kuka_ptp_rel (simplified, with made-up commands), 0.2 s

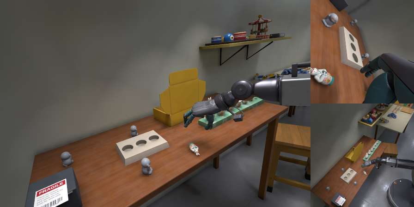R joints 3 83 93 20 -31 -51, 781 -2 90, 38 -20 -90, 84 49 24, 75, tips 15 3 122, 23 92 122, 6 92 123, -9 31 79, -18 32 70. Torso joints 577. Base. Camera 527 562 415, 60 -73 -33, -79 -61 -10

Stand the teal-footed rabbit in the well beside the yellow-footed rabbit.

PTP_REL {A1 -2.16, A2 -0.99, A3 6.3, A4 2.26, A5 -2.86, A6 -9.60}
GRIP(74.5)
